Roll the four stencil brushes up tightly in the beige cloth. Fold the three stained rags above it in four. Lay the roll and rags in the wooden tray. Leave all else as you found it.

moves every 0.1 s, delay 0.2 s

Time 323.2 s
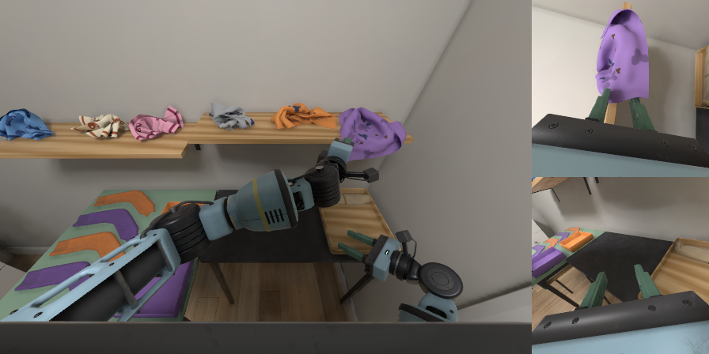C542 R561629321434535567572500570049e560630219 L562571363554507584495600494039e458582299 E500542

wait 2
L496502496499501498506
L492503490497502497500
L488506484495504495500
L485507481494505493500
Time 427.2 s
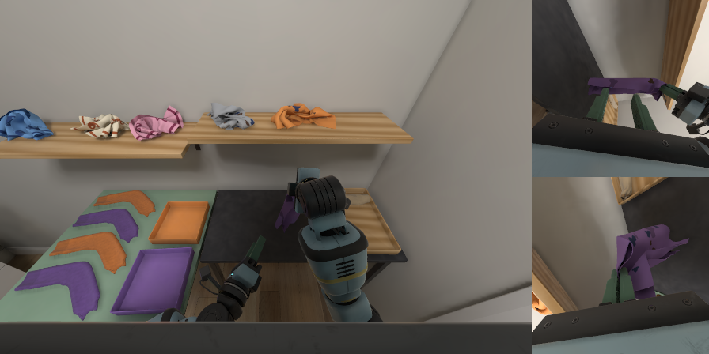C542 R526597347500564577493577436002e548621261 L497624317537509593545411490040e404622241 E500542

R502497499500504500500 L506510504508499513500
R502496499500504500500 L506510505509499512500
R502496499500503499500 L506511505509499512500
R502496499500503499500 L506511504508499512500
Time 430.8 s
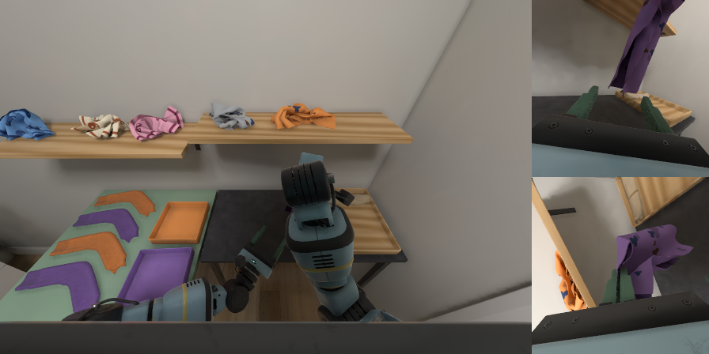C542 R531583345525558577482581444002e543616268 L510638333559479578580501439075e413618263 E500542

R500490500502500499500 L497485512500515500500e485474527
R500489500502500499500 L498485511500515500500e489473526
R500490500502500499500 L498486510500515500500
R500491500 L498488509500512500500
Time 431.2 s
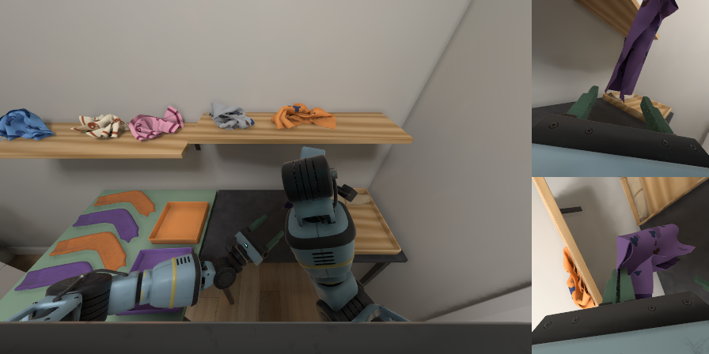C542 R531579345526556579483583446002e543614271 L509632337576479562563501422075e406608274 E500542

R500495500501500500500 L499493506499509500500
R500497500 L499496503
hold
hold
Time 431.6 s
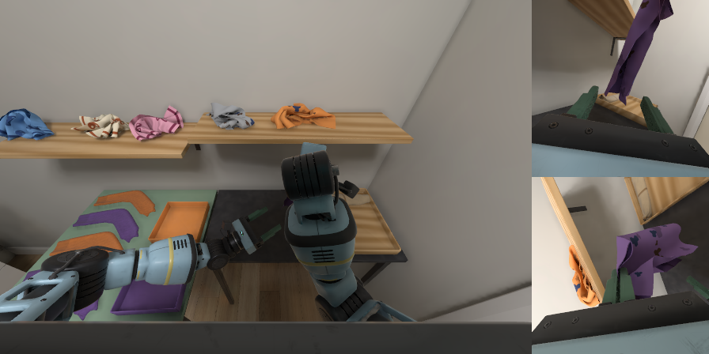C542 R531575345526555580483584448002e542613272 L509628341585479549550500413075e404598283 E500542

hold
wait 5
L504500503
L508499506
L512499509
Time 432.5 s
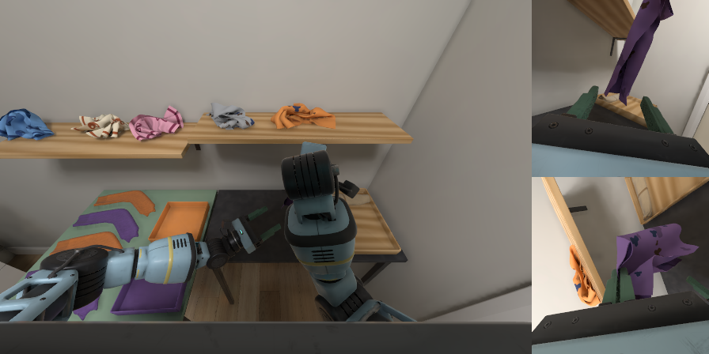C542 R531575345526555580483584448002e542613272 L509627341585479549550500413075e403598283 E500542

L514500512
L517501512
L517501512
L517500511
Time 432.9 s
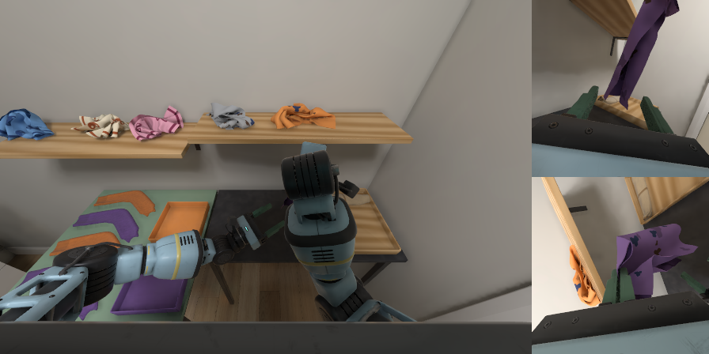C542 R531575345526555580483584448002e542613272 L513627344585479548550500413075e408598286 E500542

L517499510
L514500508
L510500506
hold
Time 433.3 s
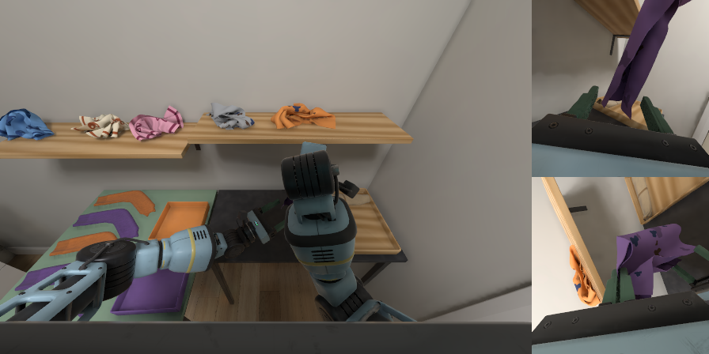C542 R531575345526555580483584448002e542613272 L521627349585479548550500413075e417599288 E500542

L501500501
hold
hold
L500500500500500500495
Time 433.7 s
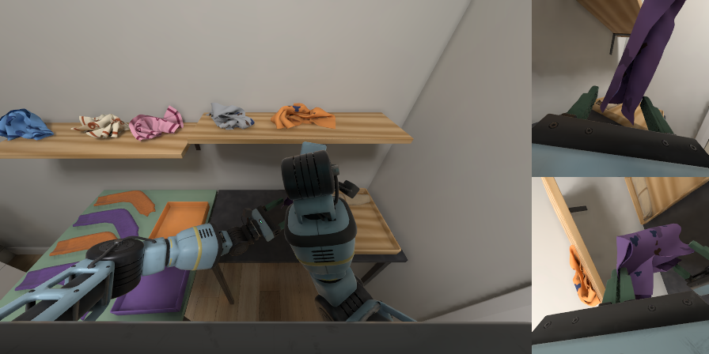C542 R531575345526555580483584448002e542613272 L524627351585479549550500413075e420599289 E500542

hold
L500500500500500500495
hold
L500500500500500500495
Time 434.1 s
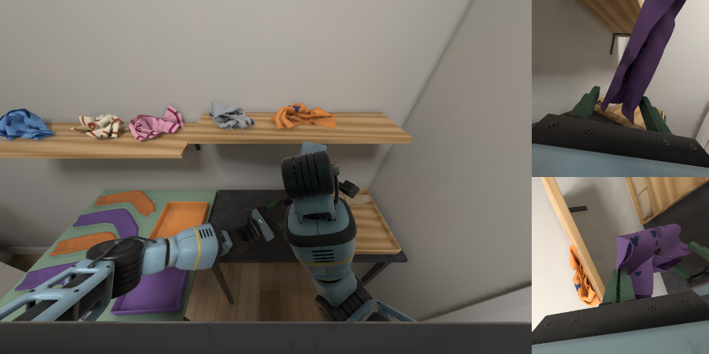C542 R531575345526555580483584448002e542613272 L524627351585479549550500413070e420599289 E500542

hold
L500500500500500500495
hold
L500500500500500500495
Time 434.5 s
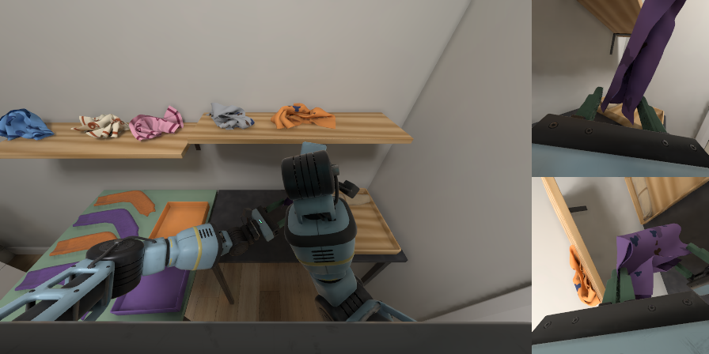C542 R531575345526555580483584448002e542613272 L524627351585479549550500413060e420599289 E500542

hold
L500500500500500500495
hold
L500500500500500500495
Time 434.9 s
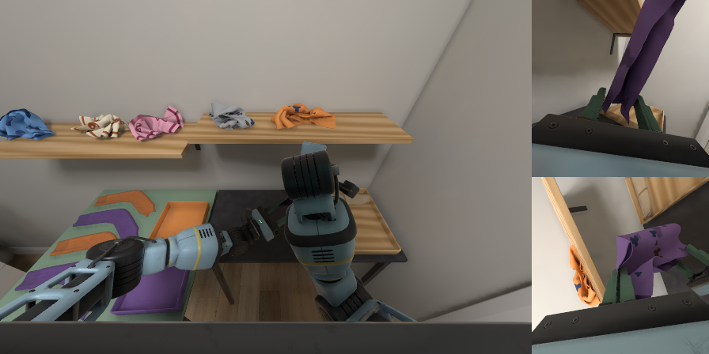C542 R531575345526555580483584448002e542613272 L524627351585479549550500413050e420599289 E500542

hold
L500500500500500500495
hold
L500500500500500500495
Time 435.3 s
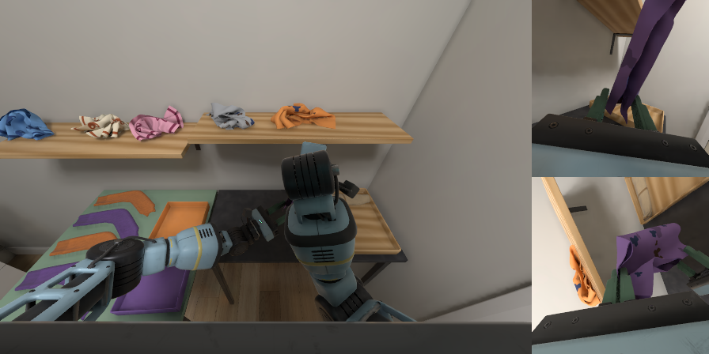C542 R531575345526555580483584448002e542613272 L524627351585479549550500413035e420599289 E500542

hold
L500500500500500500495
hold
L500500500500500500495
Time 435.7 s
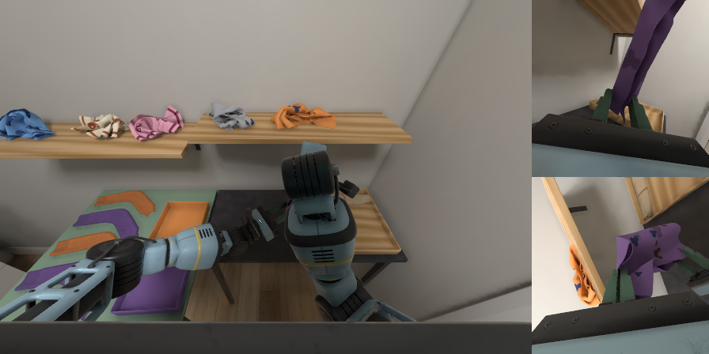C542 R531575345526555580483584448002e542613272 L524627351585479549550500413025e420599289 E500542

hold
L500500500500500500495
hold
L500500500500500500495
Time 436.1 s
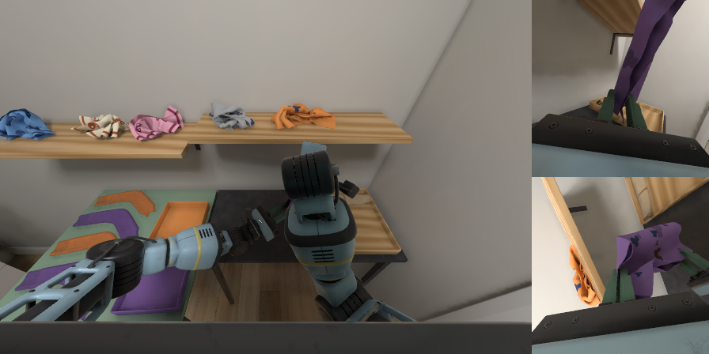C542 R531575345526555580483584448002e542613272 L524627351585479549550500413020e420599289 E500542

hold
L500500500500500500497
hold
L500500500500500500497
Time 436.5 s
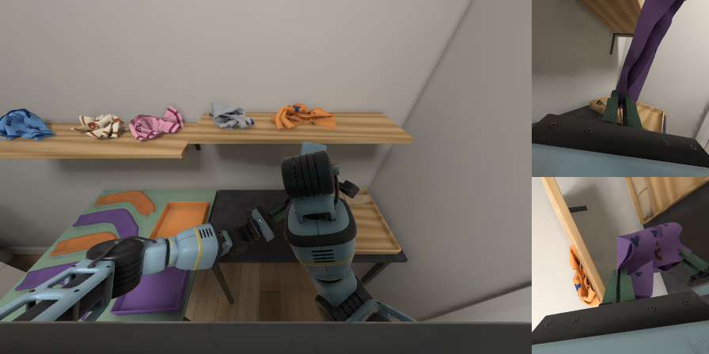C542 R531575345526555580483584448002e542613272 L524627351585479549550500413010e420599289 E500542

hold
hold
L500500500500500500505
hold
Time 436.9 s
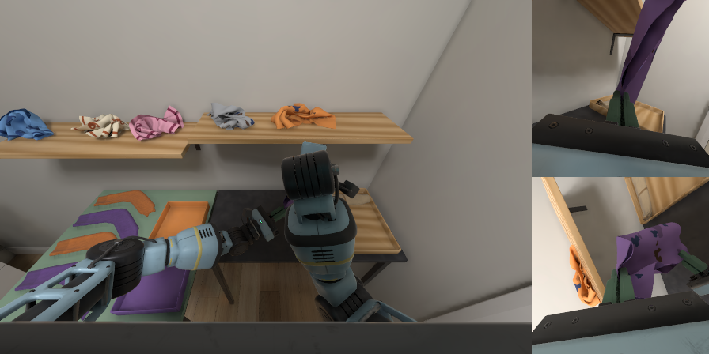C542 R531575345526555580483584448002e542613272 L524627351585479549550500413003e420599289 E500542

hold
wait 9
Le499507494
L500500499e499513488
L500501499e500515486
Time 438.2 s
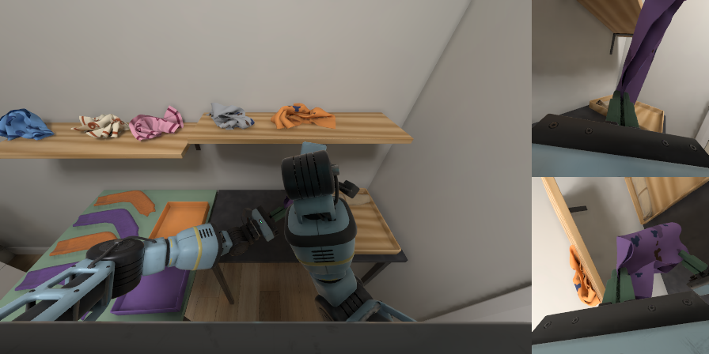C542 R531575345526555580483584448002e542613272 L524627351585479548550500413003e420599289 E500542

Le501515486
R500500500 Le502514486
Le502513487
L500500500e503512488
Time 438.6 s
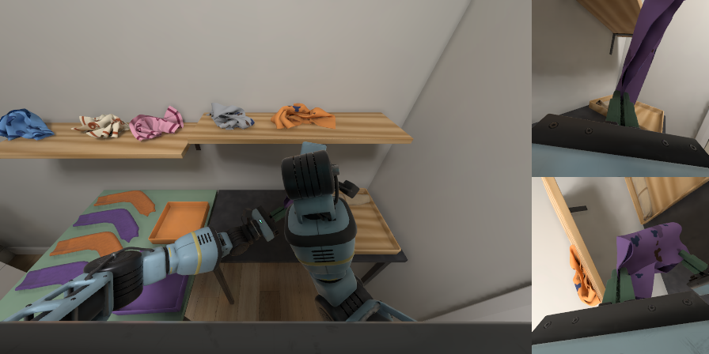C542 R531575345526555580483584448002e542613272 L524627351585479549550500413003e420607282 E500542

Le504512488
Le505511488
Le505508490
hold
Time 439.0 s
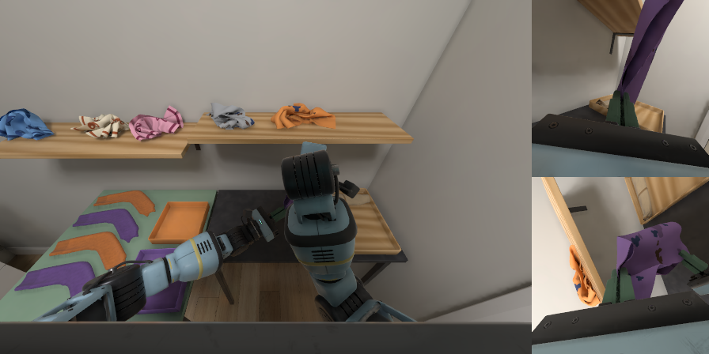C542 R531575345526555580483584448002e542613272 L524627351585479549550500413003e421612277 E500542

hold
hold
hold
hold
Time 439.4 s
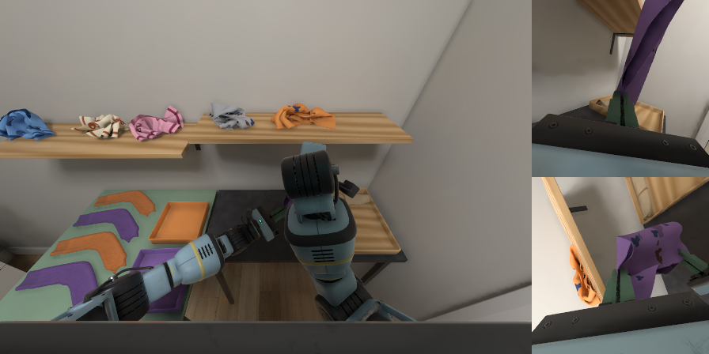C542 R531575345526555580483584448002e542613273 L524627351585479549550500413003e422613276 E500542

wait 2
R499503501 L499501498497500501500
R499506502 L498503495494500501500
R499510502499499500500 L497506493490499501500
R498512503499498500500 L497507492488498501500
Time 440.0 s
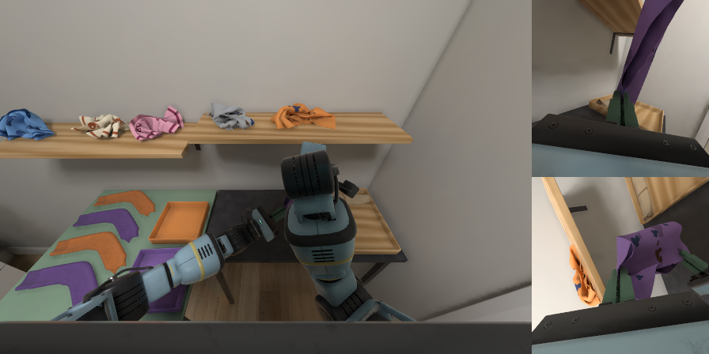C542 R531576345526555580483584448002e542613272 L524627351585480549550499413003e421613276 E500542

R498513504499498500500 L497507491486498501500
R499514504499499500500 L496507490486498501500
R498514504499499500500e505505496 L496507490486498501500
R498514503498498501500e506505496 L496508490486497501500
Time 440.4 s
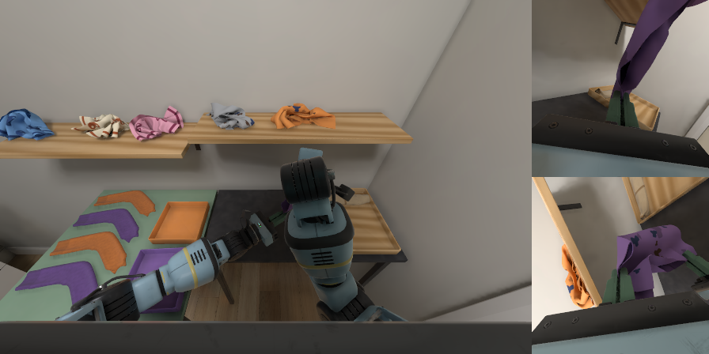C542 R530581347524556579484583446002e543615270 L522630347584491553552485416003e417614271 E500542

R498513503 L497507490486498501500
R498512503499498500500 L496506490487498501500
R498514504499498500500 L496508490486498501500
R498514504499498500500 L496508490486498501500
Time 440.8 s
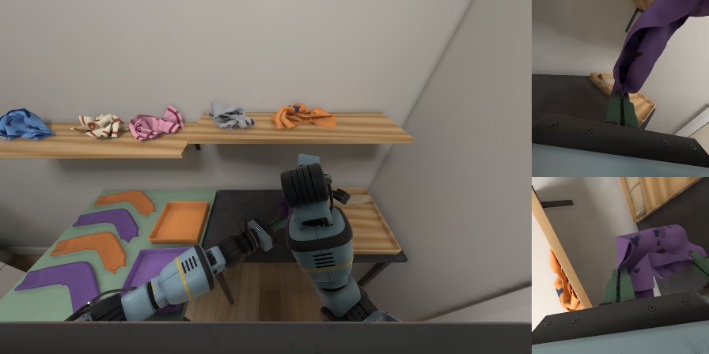C542 R529587348522558579485582444002e545617267 L520633342582505557555467423003e414618264 E500542

R499513504499498500500 L496507490486498501500
R499513504498499500500 L496507490486497501500
R498514503498499501500 L497507490486497501500
R498513503499498501500 L497507489487498501500
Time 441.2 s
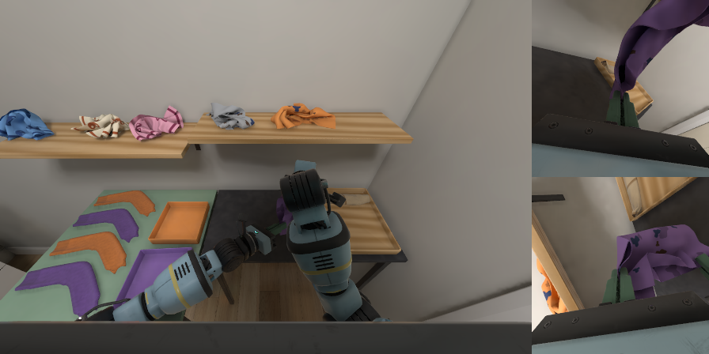C542 R528592350520559578487581443002e546619265 L518637338580517557558454432003e413620259 E500542

R498514504499498500500 L496507489486498501500
R498514504499498500500e506503497 L496508489486498501500
R498517505498498500500e506503497 L497509491486498501500e500501496
R498519506498498500500e505503496 L498510492486498501500
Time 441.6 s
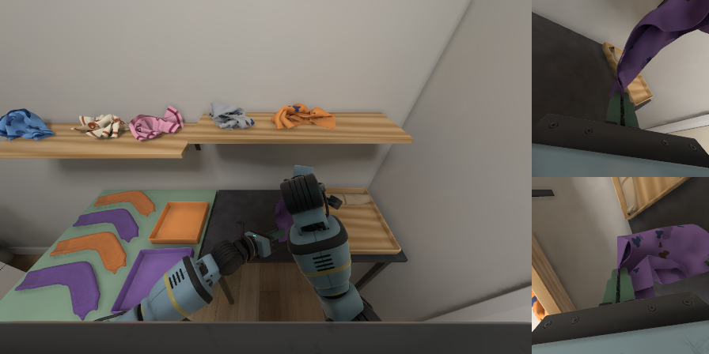C542 R527599352518561577488579440002e547620262 L516640333578532554561441447003e415623253 E500542

R498521506498498501500e505503495 L498510493486498501500
R498523506498497501500 L498511493486498501500
R498524507498497501500 L498511494486498501500
R498525507498497500500 L498512494486497501500
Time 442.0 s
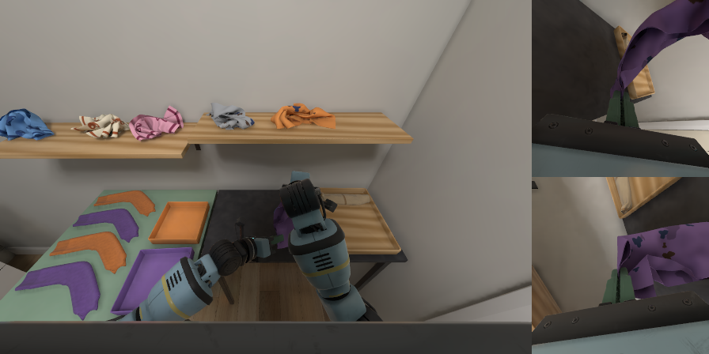C542 R526608354515563576489577437002e549622260 L515645330576544548563432462003e416623252 E500542

R497524507498497500500 L498511494487497501500
R498524507498498501500 L498511493486498501500
R498525507498498501500e506502499 L498511493486498501500
R498525507498497500500 L498511494486498501500
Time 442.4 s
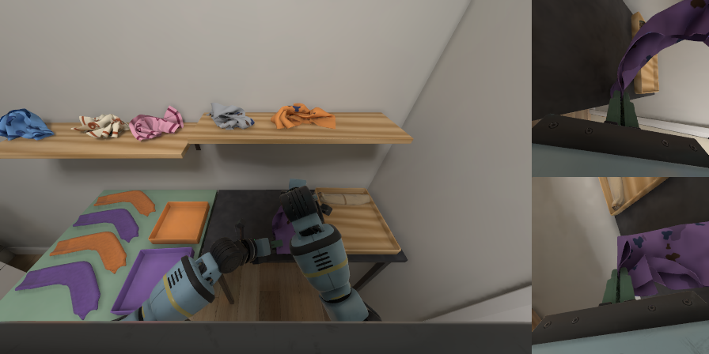C542 R525617357512566575492576435002e550623259 L515649327574553542565428477003e417624252 E500542

R498525508498497500500 L498511494486498502500
R497524507497497501500 L498510494486498502500
R498526507497497501500 L498511494488498501500
R499528507498497501500 L499511495490499500500
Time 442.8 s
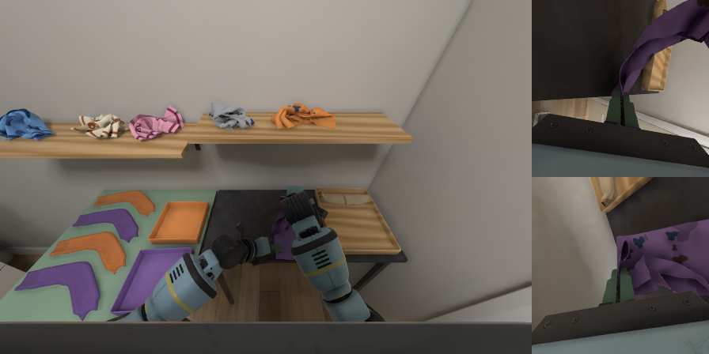C542 R524628360509568573493573432002e552623258 L514654324571563531567426495003e419624254 E500542

R499530506498496500500e507500501 L499511496492499501500
R499530506497496500500e507499503 L500509497493499501500
R500531507497497501500e505499504 L500510496494499500500
R499531506497497501500 L500510497494499500500
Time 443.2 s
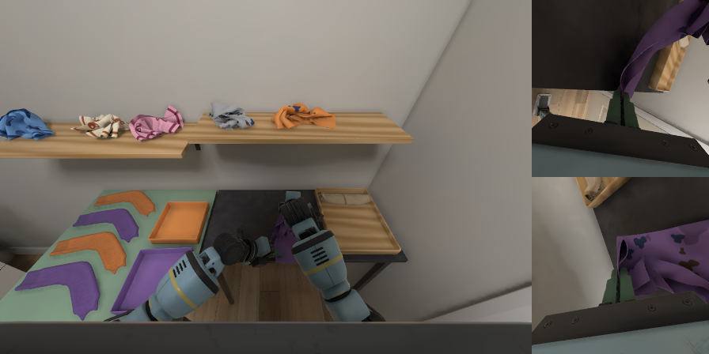C542 R524640364505571570496571429002e554623258 L513658322570568523568427508003e420624255 E500542

R500524505498497500500 L500508498495499501500
R500517504499498500500 L500505499497499501500
R500510502
hold
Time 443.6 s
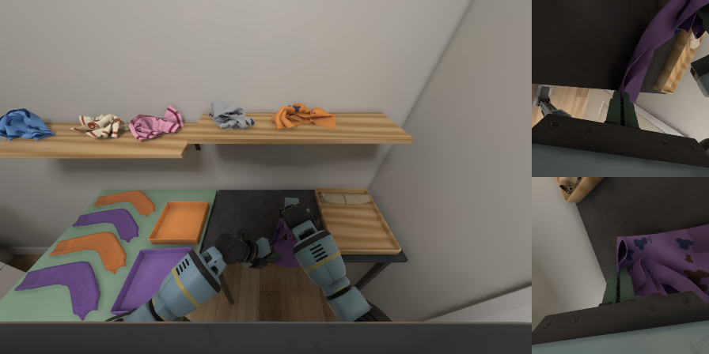C542 R523653366501574568499568426002e555623260 L513662321569570518568429515003e422624255 E500542

hold
hold
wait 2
R500500500500500500533
hold
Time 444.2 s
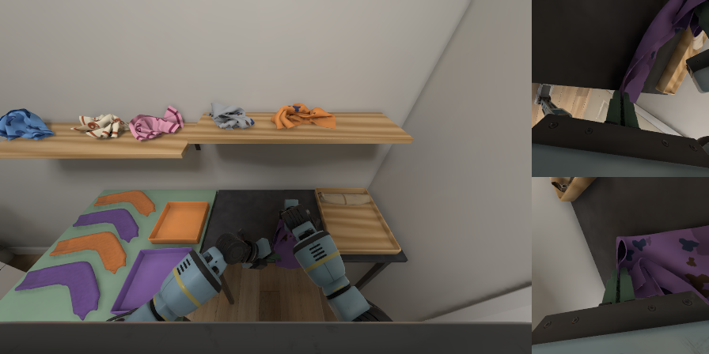C542 R523655367501574567500567426002e555623260 L513663321569571517569429516003e422624255 E500542

hold
hold
hold
hold
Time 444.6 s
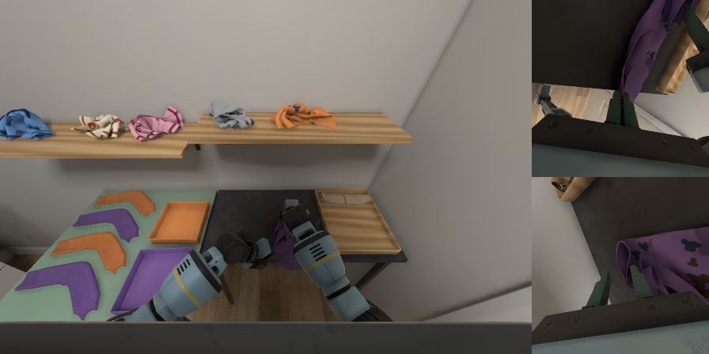C542 R523655367501574567500567426035e555623260 L513663321569571517569429516003e422624255 E500542

hold
hold
R500499499
R500496497 L500500499
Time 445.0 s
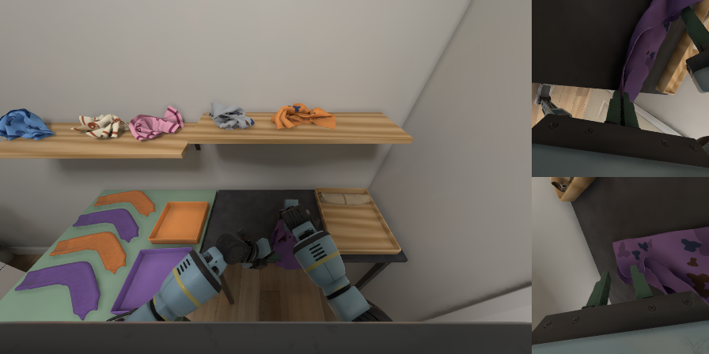C542 R523655367501574567500567426035e555623260 L513663321569571517569429516003e422624255 E500542

R500492494 L500500498
R500488490 L500500497
R501485486 L500500497
R503484484500499500500 L500500497
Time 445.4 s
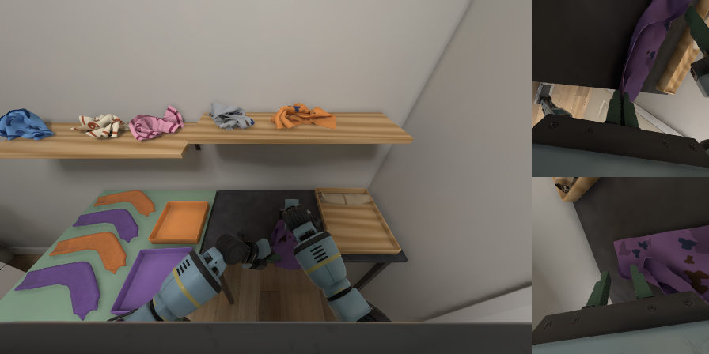C542 R523653365501574567500567426035e555623259 L513663320569571517569429516003e422624255 E500542

R507483482501499499500e510505488 L500500498
R514483478503498497500e518507482 L500500499
R520483474505497496500 L500500499
R524484472506496496500
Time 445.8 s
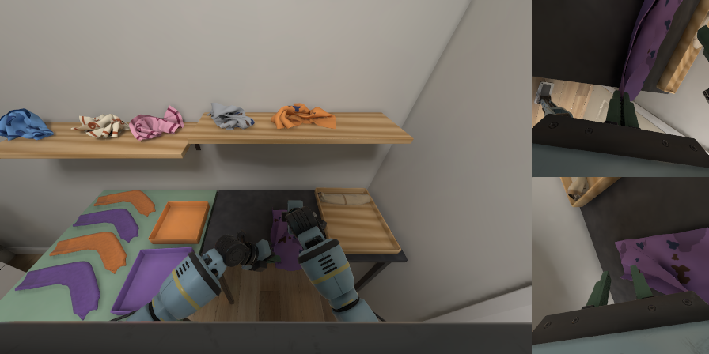C542 R526645357500573568501568427035e558625254 L513663319569571517569429516003e421624254 E500542

R526483471506496496500
R527483470506496495500
R527483470507496495500e534501470
R527483471507496495500
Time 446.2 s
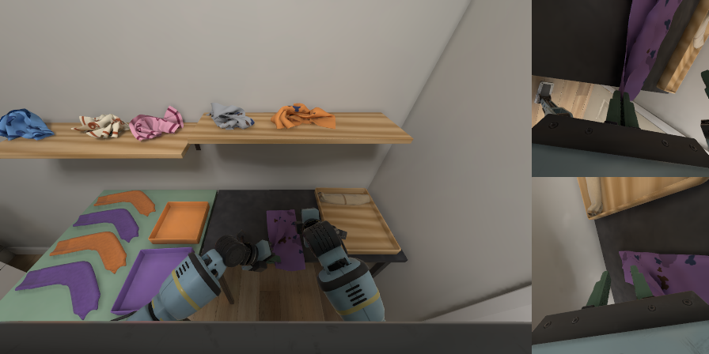C542 R536638345501567575510574434035e569629242 L513663319569571517569429516003e421624254 E500542

R526484471506496496500
R521486477505497497500
R515490484503498497500
R508495492502499498500
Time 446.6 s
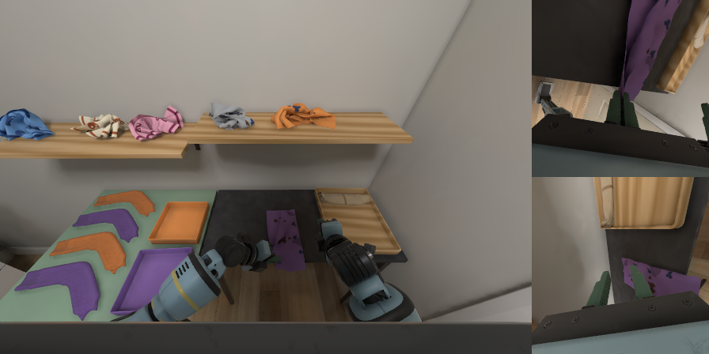C542 R548630331500559581519580443035e585628225 L513663319569571517569429516003e421624254 E500542

hold
hold
hold
hold
